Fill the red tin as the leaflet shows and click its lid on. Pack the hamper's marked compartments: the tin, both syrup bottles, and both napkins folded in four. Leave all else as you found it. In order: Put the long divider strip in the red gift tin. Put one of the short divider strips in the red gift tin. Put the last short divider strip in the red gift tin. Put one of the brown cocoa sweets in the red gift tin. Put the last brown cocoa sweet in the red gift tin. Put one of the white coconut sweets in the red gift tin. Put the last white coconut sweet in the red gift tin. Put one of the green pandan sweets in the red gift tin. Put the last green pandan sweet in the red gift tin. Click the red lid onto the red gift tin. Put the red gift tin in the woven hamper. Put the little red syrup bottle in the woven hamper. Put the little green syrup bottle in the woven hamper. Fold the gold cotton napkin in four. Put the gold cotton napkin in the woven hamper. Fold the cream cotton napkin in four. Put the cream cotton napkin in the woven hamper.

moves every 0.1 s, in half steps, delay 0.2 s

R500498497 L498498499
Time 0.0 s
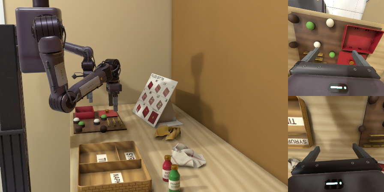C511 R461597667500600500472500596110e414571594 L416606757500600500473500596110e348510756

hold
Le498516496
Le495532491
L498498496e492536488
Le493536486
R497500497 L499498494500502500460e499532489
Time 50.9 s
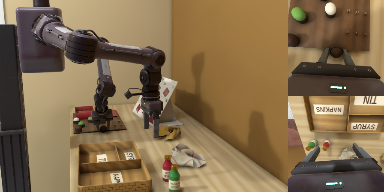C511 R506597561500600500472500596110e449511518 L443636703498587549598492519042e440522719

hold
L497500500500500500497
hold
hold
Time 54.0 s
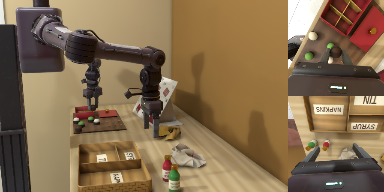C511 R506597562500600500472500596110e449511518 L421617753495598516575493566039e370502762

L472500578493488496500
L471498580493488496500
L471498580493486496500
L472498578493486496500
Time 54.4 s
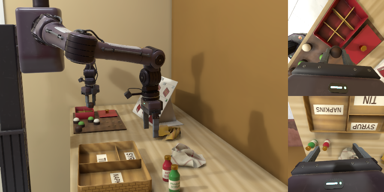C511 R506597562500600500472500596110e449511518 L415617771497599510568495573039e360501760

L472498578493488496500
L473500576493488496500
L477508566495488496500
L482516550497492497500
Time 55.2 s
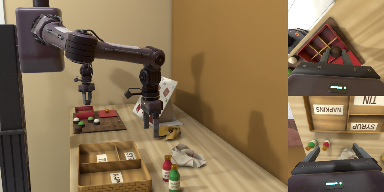C511 R506597562500600500472500596110e449511518 L405621800500600500555500584039e363502761

hold
hold
hold
hold
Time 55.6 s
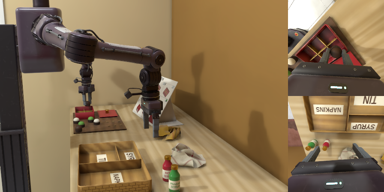C511 R506597562500600500472500596110e449511518 L405622800500600500555499584039e364502761

L500498497
L499498494
hold
hold
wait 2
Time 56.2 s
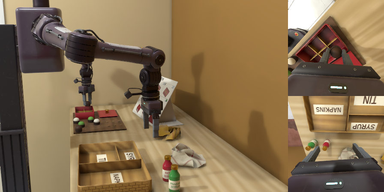C511 R506597562500600500472500596110e449511518 L405622800500600500555499584039e364502761

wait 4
L498504499
L498510499
L498516499
L497522497
L500524497500500500500
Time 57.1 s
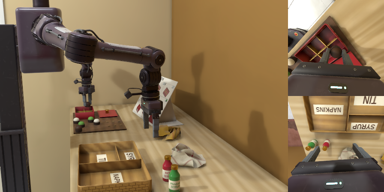C511 R506597562500600500472500596110e449511518 L405624800500600500555499584039e365502761

L500522497
L500518497
L496512499500500500500
L498504499
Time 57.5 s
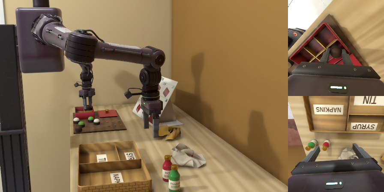C511 R506597562500600500472500596110e449511518 L405629799500600500555500584039e369504762

hold
hold
L498498499500500500505
hold
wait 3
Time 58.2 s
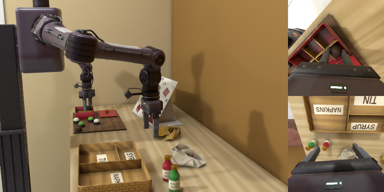C511 R506597562500600500472500596110e449511518 L405631800500600500555500584039e370505762

hold
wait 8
L498488499
L498474496500500500514
L498456496
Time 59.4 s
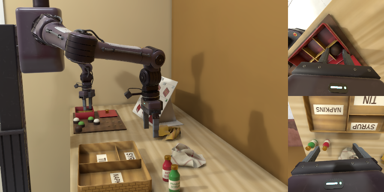C511 R506597562500600500472500596110e449511518 L405630800500600500555500584044e369505762

L499444489
L500458456
L501480423
L502494406
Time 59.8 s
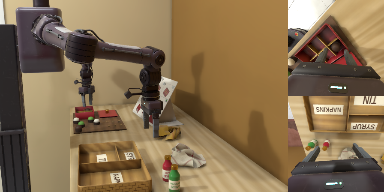C511 R506597562500600500472500596110e449511518 L405621798500600500555500584058e361501761

L502500403
L502500403
L501500402
L501500402
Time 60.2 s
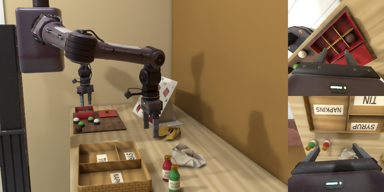C511 R506597562500600500472500596110e449511518 L406620778500600500555500584058e354499759

L501500405
L502500406
L501500405
L501500405
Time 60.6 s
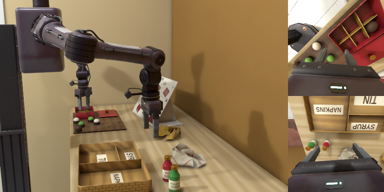C511 R506597562500600500472500596110e449511518 L406620759500600500555500584058e352499758

L502502406
L502502406
L501500405
L499500403
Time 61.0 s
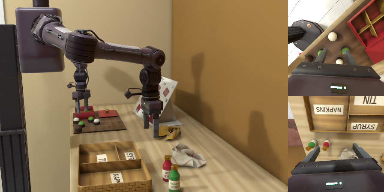C511 R506597562500600500472500596110e449511518 L407621738500600500555500584058e356500759

L499500403e566522511
L501500405
L503502412
L499518429
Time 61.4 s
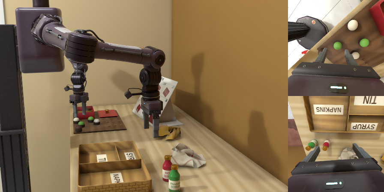C511 R506597562500600500472500596110e449511518 L407621715500600500555500584058e371506762

L500532453
L499534479
L498526496
L496514502
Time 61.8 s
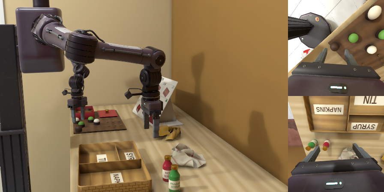C511 R506597561500600500472500596110e449511518 L408625702500600500555500584058e383512761

hold
hold
hold
hold
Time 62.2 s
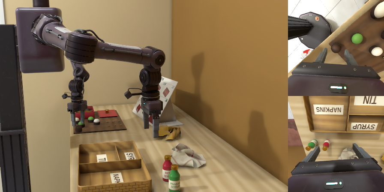C511 R506597561500600500472500596110e449511518 L408628701500600500555500584058e385514760

hold
L499500502
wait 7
L497508500
L497518500
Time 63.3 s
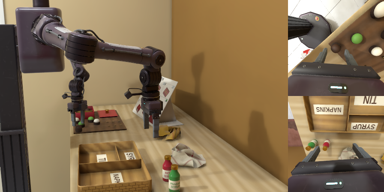C511 R506597561500600500472500596110e449511518 L408628701500600500555500584058e385514760

L497522500
L496522499
L497522500
L498518499
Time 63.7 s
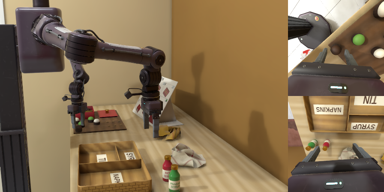C511 R506597561500600500472500596110e449511518 L408633701500600500555500584058e386516759

L498510499
hold
hold
L499500502500500500497
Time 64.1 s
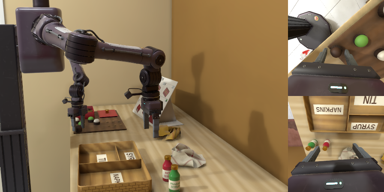C511 R506597561500600500472500596110e449511518 L408635701500600500555500584058e387518759

L499500502500500500496
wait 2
L497500500500500500497
hold
L497500500500500500497
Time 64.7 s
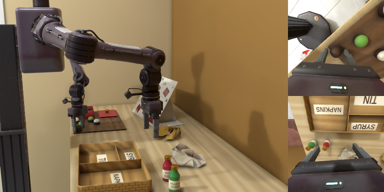C511 R506597561500600500472500596110e449511518 L408635701500600500555500584051e387518759

hold
L498498499500500497497
hold
L497500500500500500497
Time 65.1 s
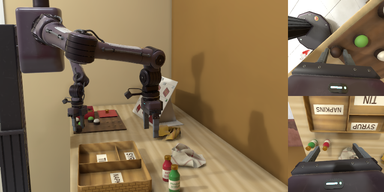C511 R506597561500600500472500596110e449511518 L408636701500600500555500584045e388518759

hold
L499500502500500500497
hold
L499498502500500500497
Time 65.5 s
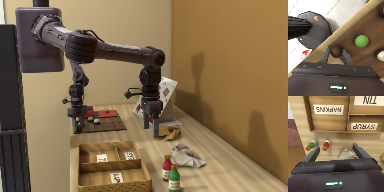C511 R506597561500600500472500596110e449511518 L408636701500600500555500584039e387518759

hold
L498500499
hold
hold
hold
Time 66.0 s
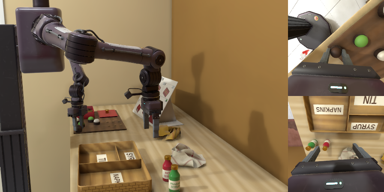C511 R506597562500600500472500596110e449511518 L408636701500600500555500584038e387518759

L499484502
L499468502
L497450500
L496440502
L496438517
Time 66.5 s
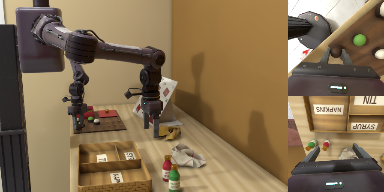C511 R506597562500600500472500596110e449511518 L408632701500600500555500584038e386516759

L492446535
L490466559
L486488579
L486498589
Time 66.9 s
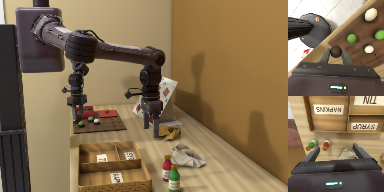C511 R506597561500600500472500596110e449511518 L407619705500600500555500584038e375509761

L486500592
L487500591
L487500588
L487500588
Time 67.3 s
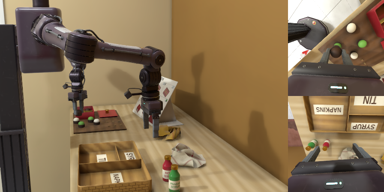C511 R506597562500600500472500596110e449511518 L405618724500600500555500584038e358501760

L486500589e465490489
L486498589e473496488
L487498588e482498493
R498498499 L487500588
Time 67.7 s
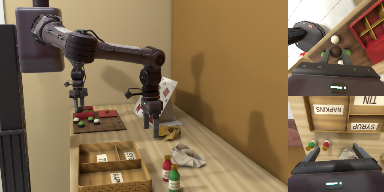C511 R506597562500600500472500596110e449511518 L402618743500600500555500584038e349497757

L487500588
L486506577
L490514562
L495518535
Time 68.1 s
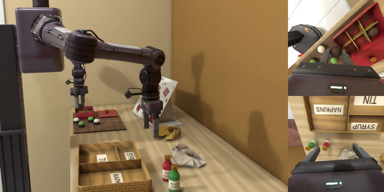C511 R506597562500600500472500596110e449511518 L399618765500600499555500584038e346497756

L497518510
L498512499
hold
hold
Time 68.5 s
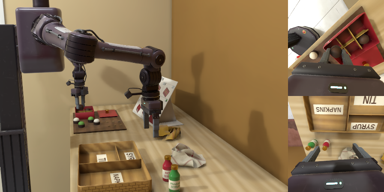C511 R506596562500600500472500596110e449511518 L398622772500600499555500584038e349498757

hold
hold
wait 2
L500498497
hold
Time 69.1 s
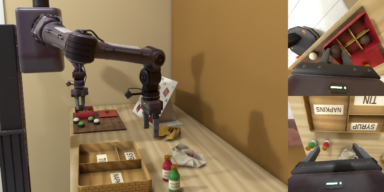C511 R506597562500600500472500596110e449511518 L398622772500600500555500584038e350498757

hold
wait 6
L498504499
L497510497
L497516497
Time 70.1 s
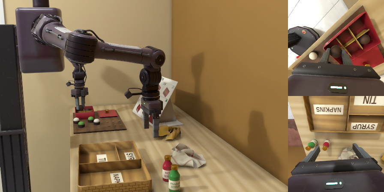C511 R506597562500600500472500596110e449511518 L399623771500600500555500584038e350498758

L497520497
L498524499
L497524497
L498518496
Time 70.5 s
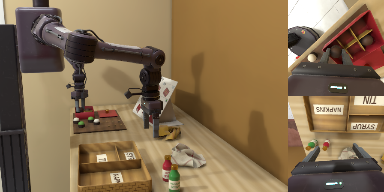C511 R506597562500600500472500596110e449511518 L398627771500600500555500584038e352499758

L498512499
hold
hold
hold
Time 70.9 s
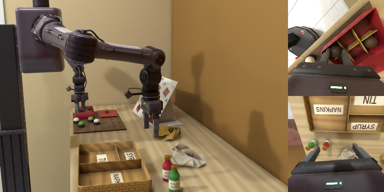C511 R506597562500600500472500596110e449511518 L398631771500600500555500584038e356500759

L500498497500500500505
hold
hold
hold
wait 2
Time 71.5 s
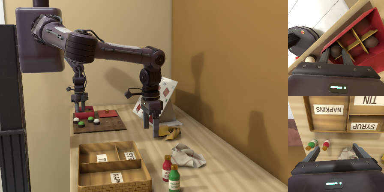C511 R506597562500600500472500596110e449511518 L398631771500600500555500584043e356500759

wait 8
L498490499
L497478500501500498515
L497462500
L498452493500500500500
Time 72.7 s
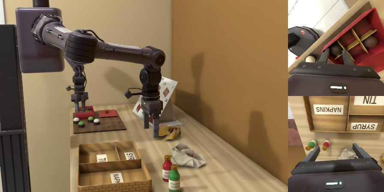C511 R506597562500600500472500596110e449511518 L398629771500600500555500584043e355500759

L497460469
L496476442
L496490424e481498495
L496498417e493502496
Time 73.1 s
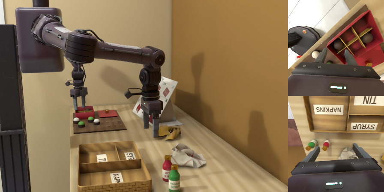C511 R506596562500600500472500596110e449511518 L398621765500600500555500584058e347496756

L498504415e502504501
L494510420
L496520442
L497532466
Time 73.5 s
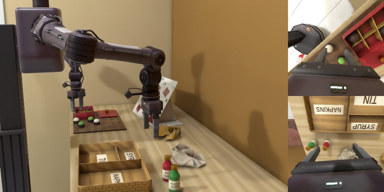C511 R506597562500600500472500596110e449511518 L397621747500600500555500584058e346497756

L499532486
L498524496
L497512500
hold
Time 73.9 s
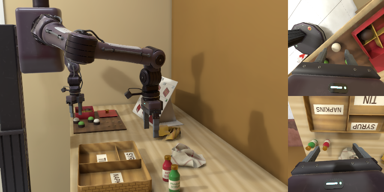C511 R506597562500600500472500596110e449511518 L397627742500600500555500584058e351499758

hold
hold
hold
hold
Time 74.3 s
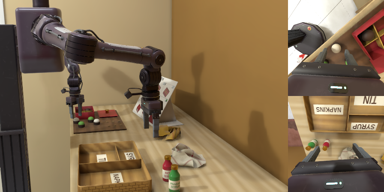C511 R506597562500600500472500596110e449511518 L397628742500600500555500584058e353499758

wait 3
L498508499
L498518499
L497522500
L500522500
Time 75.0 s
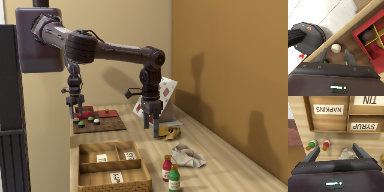C511 R506597562500600500472500596110e449511518 L397629742500600500555500584058e353500759

L498520499
L497518500
L497512500
hold
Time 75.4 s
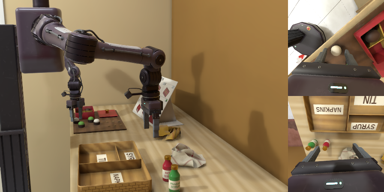C511 R506597562500600500472500596110e449511518 L397634742500600500555500584058e359502760

hold
L498498499
L498498499500500500497
hold
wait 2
